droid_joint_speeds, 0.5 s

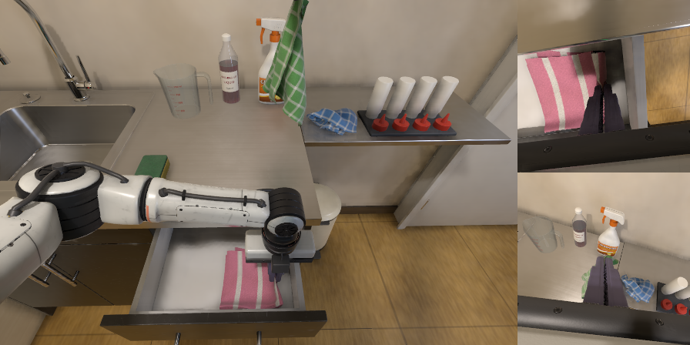R joints 116 21 -86 74 75 -73 -136, 681 -74 1289, 75 15 -64, 20 -98 1, 2. L joints 71 6 -100 90 71 -79 -91, 369 -38 793, 0 1 -100, 1 -100 -1, 4. Torso joints 396. Base. Head 0 46. Camera 151 0 1367, 70 0 -72, 0 -100 0

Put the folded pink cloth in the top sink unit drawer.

[0.00, 0.00, 0.00, 0.00, 0.00, 0.00, 0.00, 0.97, 0.01, 0.00, 0.01, 0.01, 0.01, -0.01, 0.00, 0.78, 0.000, 0.000, 0.000, 0.000, 0.00, 0.00]
